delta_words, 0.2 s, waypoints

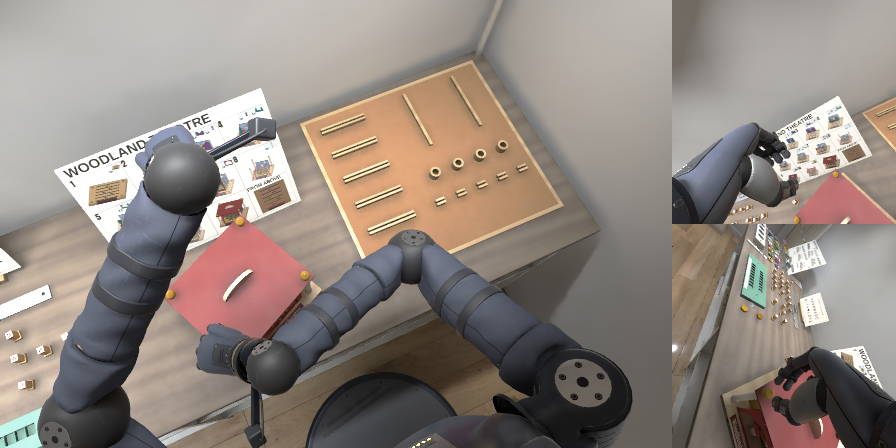R -189 890 70, 2 98 20, -100 1 9, 14, tips 15 33 124, 24 62 125, 6 62 125, -10 41 64, -21 39 58. L -201 636 300, 0 100 0, 56 0 -83, 30, tips 15 -24 124, 21 -69 126, 4 -69 125, -12 -70 122, -27 -72 109. Base. Camera 1083, 0 94 33, 100 0 0

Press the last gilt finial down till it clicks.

R down 1 away 1 tipnear 3 tipleft 1 open 2t500499500i500501500m500501500r500500501l500500501 L right 0 close 1t500500500i500500500m500500500r500500500l500500500 B500500500
